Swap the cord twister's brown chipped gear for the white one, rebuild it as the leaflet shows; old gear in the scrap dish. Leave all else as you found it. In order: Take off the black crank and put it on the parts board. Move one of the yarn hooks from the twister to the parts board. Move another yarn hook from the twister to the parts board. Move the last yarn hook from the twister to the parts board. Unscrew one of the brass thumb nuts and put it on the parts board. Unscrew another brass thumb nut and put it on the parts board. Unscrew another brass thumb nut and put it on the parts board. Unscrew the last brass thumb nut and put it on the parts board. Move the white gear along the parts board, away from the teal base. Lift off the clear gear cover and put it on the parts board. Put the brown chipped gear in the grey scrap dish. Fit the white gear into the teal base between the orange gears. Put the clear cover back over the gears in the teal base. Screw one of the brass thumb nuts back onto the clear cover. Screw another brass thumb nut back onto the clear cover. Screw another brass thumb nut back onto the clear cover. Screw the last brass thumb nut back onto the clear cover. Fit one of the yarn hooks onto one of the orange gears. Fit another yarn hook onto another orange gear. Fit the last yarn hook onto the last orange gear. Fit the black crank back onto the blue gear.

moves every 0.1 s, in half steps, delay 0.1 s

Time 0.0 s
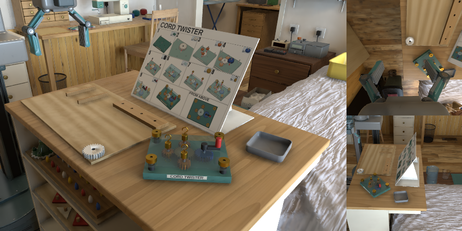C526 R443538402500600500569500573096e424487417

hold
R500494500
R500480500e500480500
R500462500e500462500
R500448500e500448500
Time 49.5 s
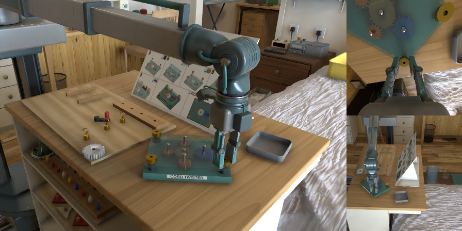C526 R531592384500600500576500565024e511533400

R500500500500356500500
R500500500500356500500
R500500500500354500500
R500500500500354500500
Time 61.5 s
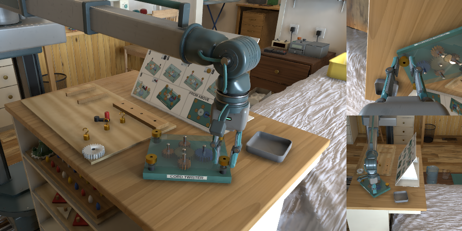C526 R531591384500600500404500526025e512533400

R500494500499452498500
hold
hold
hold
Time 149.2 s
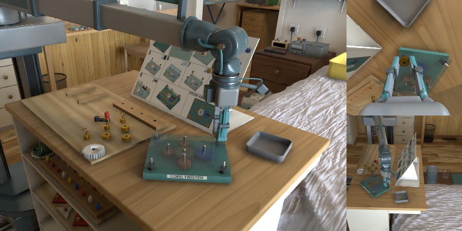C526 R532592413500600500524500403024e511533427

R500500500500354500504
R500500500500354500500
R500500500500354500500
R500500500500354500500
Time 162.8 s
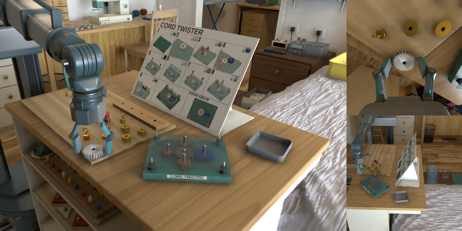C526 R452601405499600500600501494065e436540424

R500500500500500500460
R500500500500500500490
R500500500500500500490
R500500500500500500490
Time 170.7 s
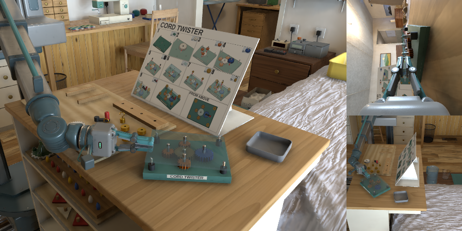C526 R487594401600507495493600500004e417580423

hold
hold
hold
R500498500501500496500
R500492500499500492500
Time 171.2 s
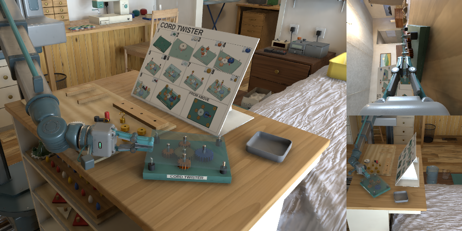C526 R487594401600507495493600500004e417580423

R500480500500500487500
R498466501500500487500
R491442510
R478424521501496496500
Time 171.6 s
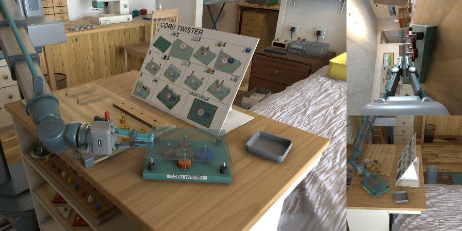C526 R487590401600501495499600500004e417580423

R451432547499490498500
R427456570499486498500
R412482586499480498500
R406494595499476498500
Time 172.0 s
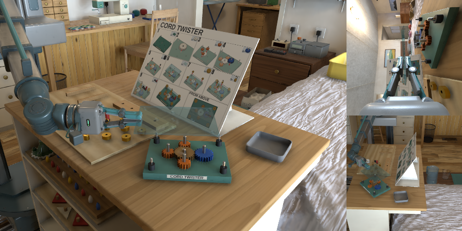C526 R477580410600500501500600500004e409571427

R404498595499472498500
R404498595500470500500
R404500595502470499500
R404500595502470499500
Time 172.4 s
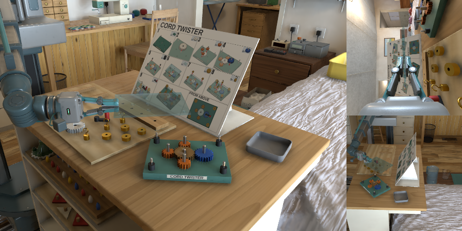C526 R460579427598500518500600499004e395569436

R404500595499468498500
R404500595499468498500
R402500596500468500500
R402500596500468500500
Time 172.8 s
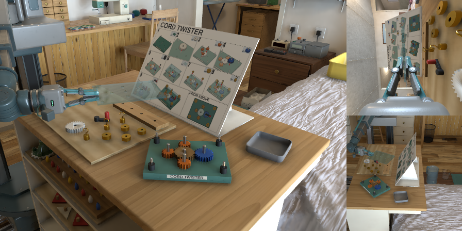C526 R443579444593500536500600500004e382569443

R402500596500468500500
R404500595499470498500
R404500595499472498500
R404502595500474500500
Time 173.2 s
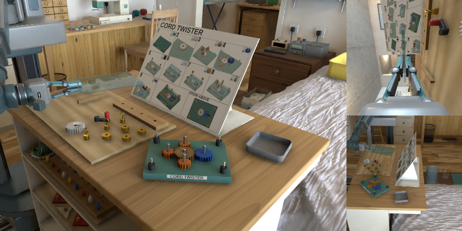C526 R426579461585500552500600499004e370568451

R406518593499476503500
R412534588496478506500
R432544571493480509500
R451546553493482509500
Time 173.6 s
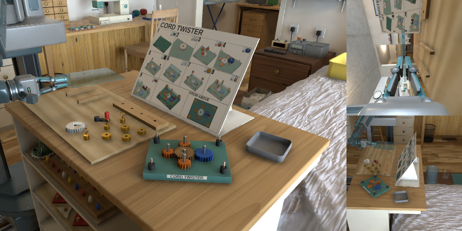C526 R409583477577503564498600497004e360568460

R473534531494488506500
hold
hold
hold
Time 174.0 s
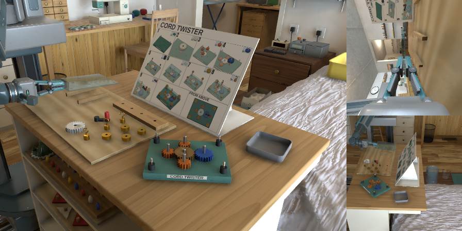C526 R405588483573509568494600493004e357570464

hold
R500500500502500499500
R499502498
R499518498501500502500
R501536497499500503500
R501542497499500503500
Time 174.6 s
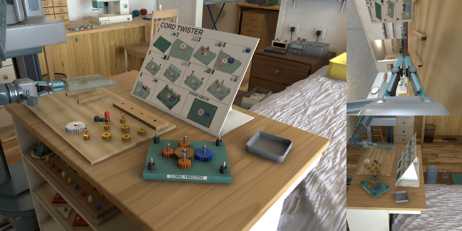C526 R405589483572509568494600494004e357570463

R499538498499500503510
R500522500498500501508
R500510500
R500504500500500500500
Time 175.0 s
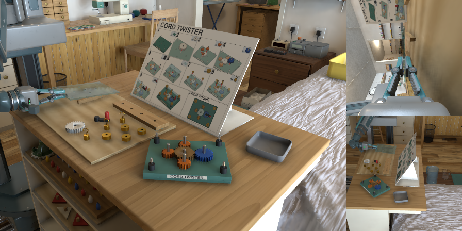C526 R405596482572511568492599493004e357575463

hold
hold
R500500500500500500504
R500502500497500503500
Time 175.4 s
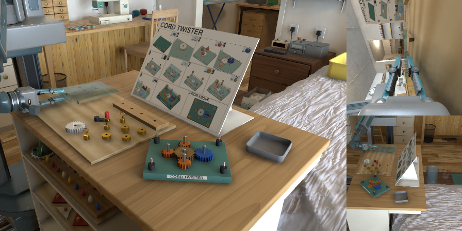C526 R405596482572511568492599493014e357575463

R501504502493500509508
R501506502491500510500
R503506501491500510500
R503508501494500506500
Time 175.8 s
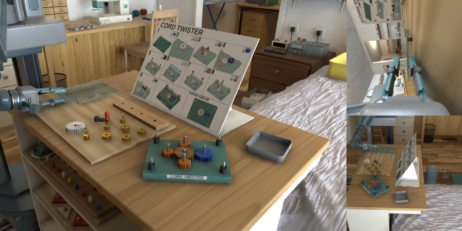C526 R405597482572517568488599489022e358574463

R503508501
R500506500
hold
hold
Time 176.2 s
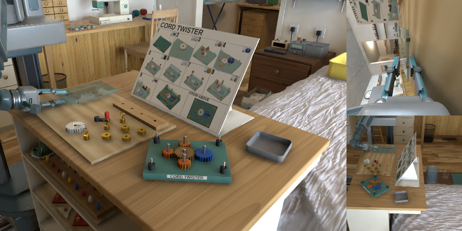C526 R405598483571519567486598487022e358573464

R491502493
R484500484
R474498475
R470490470
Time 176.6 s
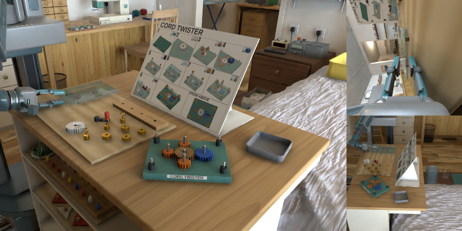C526 R403598481571519567486598487022e357573463

R469460466496500501500
R478430463492496503500
R507418447473488503500
R539426429456478503500
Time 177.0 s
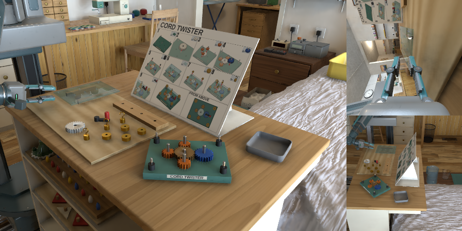C526 R399590474570523567485597483022e353567458

R569444418444470503500
R586462414442466504505
R601480420446464502500
R609494423450464503508
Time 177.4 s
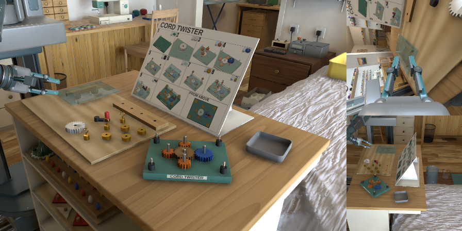C526 R410581460557547568489586450025e367549446

R613502428455464503500
R614506432455464503504
R614506432456464503500
R614506432459466504503
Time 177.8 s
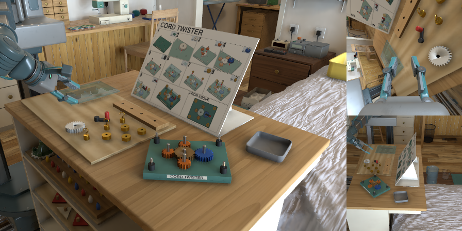C526 R430581447540567562502567426035e392539434

R614504432461468503500
R616506431461468503503
R616504431461468503500
R616506431461468503504
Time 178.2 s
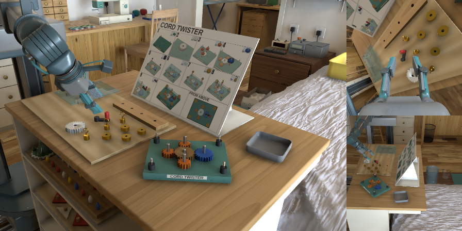C526 R451582435526582551517548414041e418533427

R614504432463468503500
R614504432463468504503
R616504431465468504500
R616504431466468506504
